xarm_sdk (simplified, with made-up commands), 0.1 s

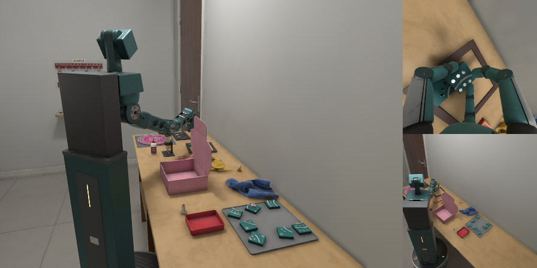R 768 -81 860, 36 -44 -82, -49 -84 23, 39, tips 0 -34 152, 11 7 145, -31 18 152. Base. Camera -824 -759 1420, 88 38 -29, 40 -92 2
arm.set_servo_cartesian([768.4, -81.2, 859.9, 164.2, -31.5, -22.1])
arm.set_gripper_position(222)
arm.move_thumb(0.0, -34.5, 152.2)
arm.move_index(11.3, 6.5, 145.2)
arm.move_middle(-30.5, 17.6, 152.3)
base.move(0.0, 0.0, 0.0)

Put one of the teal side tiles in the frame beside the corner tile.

arm.set_servo_cartesian([768.5, -81.3, 851.9, 163.6, -31.7, -21.9])
arm.set_gripper_position(135)
arm.move_thumb(0.0, -16.7, 146.1)
arm.move_index(11.2, 6.8, 145.2)
arm.move_middle(-7.5, 6.6, 143.2)
base.move(0.3, 0.0, 0.0)
